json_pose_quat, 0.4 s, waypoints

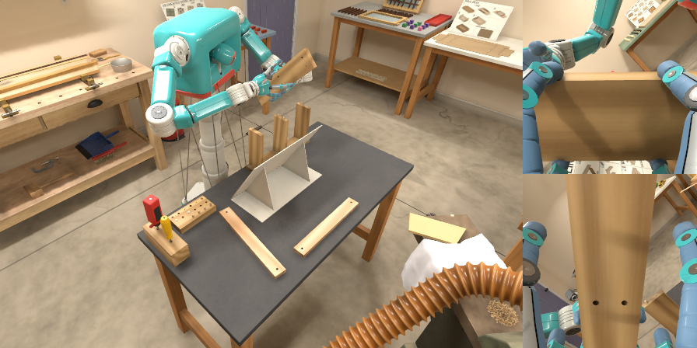R 441 -146 458, 44 90 0, -1 1 -100, 126, tips 0 -73 123, 72 0 123, 0 72 124, -73 0 124. L 384 -47 369, -43 -90 0, -90 43 1, 109, tips 0 59 124, 58 0 124, 0 -64 125, -62 0 124. Base. Camera 856 -1351 1033, -28 71 -65, 93 38 1
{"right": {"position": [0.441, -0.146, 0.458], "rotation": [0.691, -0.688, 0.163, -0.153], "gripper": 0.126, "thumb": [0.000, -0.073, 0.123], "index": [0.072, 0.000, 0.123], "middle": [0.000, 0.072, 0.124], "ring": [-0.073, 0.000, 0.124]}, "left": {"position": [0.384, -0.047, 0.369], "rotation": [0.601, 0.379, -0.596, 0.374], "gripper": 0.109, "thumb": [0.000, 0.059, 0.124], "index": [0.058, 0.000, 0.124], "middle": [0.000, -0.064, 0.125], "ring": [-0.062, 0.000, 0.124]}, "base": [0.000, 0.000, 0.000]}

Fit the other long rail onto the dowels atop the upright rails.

{"right": {"position": [0.399, -0.146, 0.458], "rotation": [0.689, -0.689, 0.162, -0.155], "gripper": 0.103, "thumb": [0.000, -0.057, 0.123], "index": [0.057, 0.000, 0.123], "middle": [0.000, 0.058, 0.123], "ring": [-0.057, 0.000, 0.123]}, "left": {"position": [0.432, -0.039, 0.361], "rotation": [0.519, 0.379, -0.678, 0.357], "gripper": 0.094, "thumb": [0.000, 0.017, 0.118], "index": [-0.003, 0.002, 0.105], "middle": [0.002, -0.002, 0.114], "ring": [0.000, 0.002, 0.110]}, "base": [0.001, 0.000, 0.000]}
